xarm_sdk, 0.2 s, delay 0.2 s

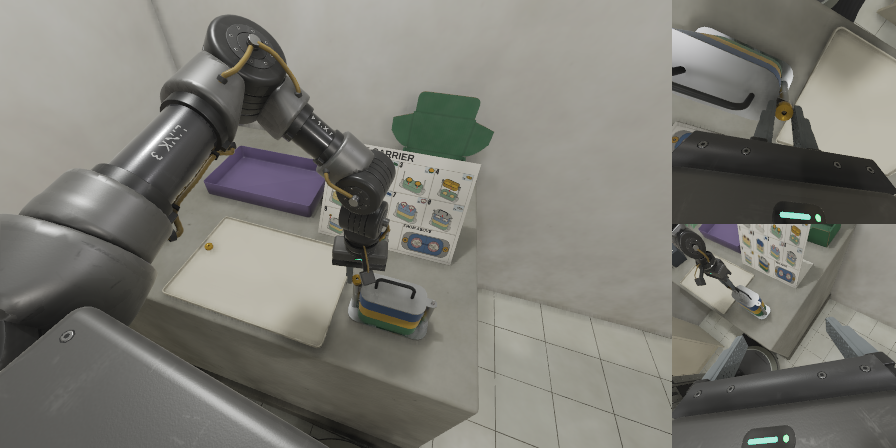R 433 -313 426, 45 55 -71, 77 -63 0, 110. L 477 146 137, 0 0 -100, -29 96 0, 23. Base. Camera 123 34 710, 62 29 -73, 43 -90 0
right.set_servo_cartesian([433.2, -313.2, 426.0, -179.9, -45.1, 50.6])
right.set_gripper_position(850)
left.set_servo_cartesian([476.7, 146.1, 137.1, 180.0, 0.0, -163.2])
left.set_gripper_position(175)
base.move(0.0, 0.0, 0.0)

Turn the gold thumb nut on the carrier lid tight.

right.set_servo_cartesian([433.0, -313.1, 426.2, -179.9, -45.1, 50.6])
left.set_servo_cartesian([476.8, 145.9, 139.0, 180.0, 0.0, -163.1])
left.set_gripper_position(291)
